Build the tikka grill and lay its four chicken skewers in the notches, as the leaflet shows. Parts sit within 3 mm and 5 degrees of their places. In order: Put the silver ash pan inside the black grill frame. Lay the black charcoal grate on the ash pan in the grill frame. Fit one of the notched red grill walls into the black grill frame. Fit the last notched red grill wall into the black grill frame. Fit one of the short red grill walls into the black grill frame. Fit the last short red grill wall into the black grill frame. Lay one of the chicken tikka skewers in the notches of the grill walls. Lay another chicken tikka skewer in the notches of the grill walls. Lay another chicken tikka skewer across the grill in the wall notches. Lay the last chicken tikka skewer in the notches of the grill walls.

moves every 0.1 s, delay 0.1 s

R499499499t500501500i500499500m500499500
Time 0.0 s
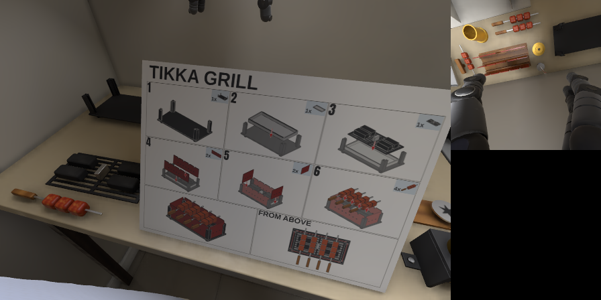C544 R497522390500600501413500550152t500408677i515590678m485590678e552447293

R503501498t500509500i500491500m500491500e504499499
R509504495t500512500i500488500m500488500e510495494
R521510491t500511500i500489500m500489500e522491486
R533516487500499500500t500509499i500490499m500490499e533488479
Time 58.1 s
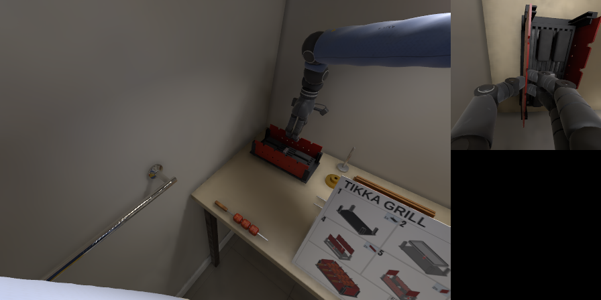C544 R569640418495600495435493424000t500490676i515509678m485509677e610521323

R498504499t500499500i500501500m500501500
Rt500498500i500502500m500502500
Rt500497500i500503500m500503500
R499500500t500496500i500504500m500504500
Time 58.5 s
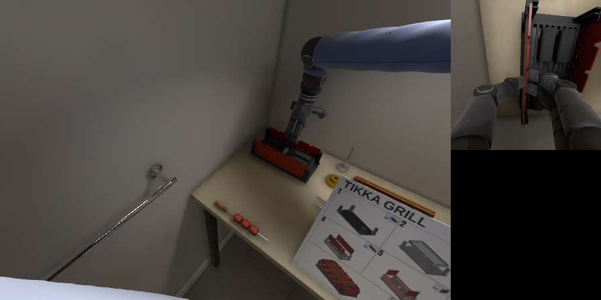C544 R569643418495600495435493424001t500488676i515511678m485511678e610522324

Rt500494500i500506500m500505500
Rt500496500
Ri500503500
hold
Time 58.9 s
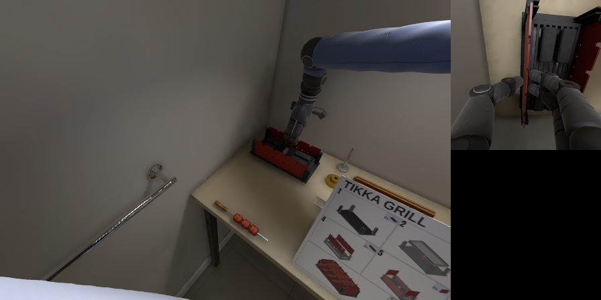C544 R569644418495600495435493424011t500482676i515516678m485516678e610523324

hold
R499492499
R500485498
R506480492
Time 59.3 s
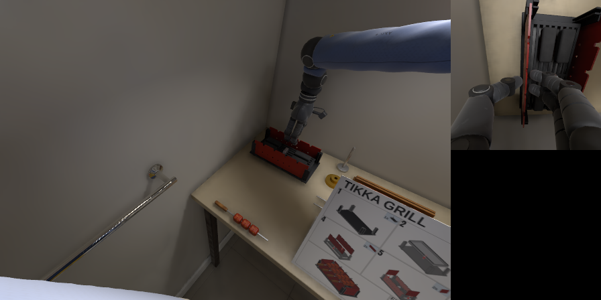C544 R569643418495600495435493424012t500482676i515517678m485516678e610522323

R513479483e513483488
R523482472e525483480
R531485462500499500500
R534492456
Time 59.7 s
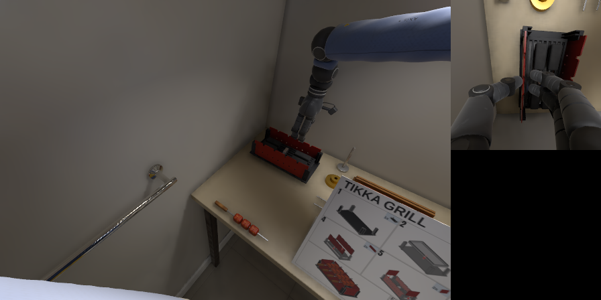C544 R573635413495600496435494424012t500482676i515517678m485516678e618514316

R535495455
R535499454499500499500
R534500453499499499500e536495465
R534500453e535495462
